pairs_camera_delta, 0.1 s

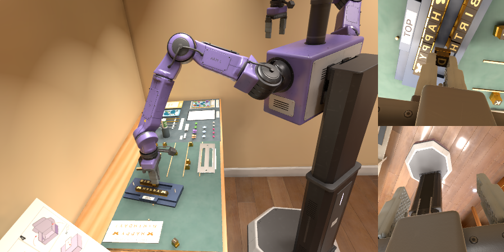R 438 -468 1167, 11 86 50, 83 -36 43, 94. L -137 219 946, 10 86 50, 15 -51 84, 15. Base. Camera 729, -11 -86 -50

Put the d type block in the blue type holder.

R: position x=+0 y=+0 z=+0 | L: position x=+14 y=-3 z=+11 rotation rx=+0.8 ry=+7.8 rz=+3.9 grip=-15 | base forward=+0 left=+0 turn_left=+0.0
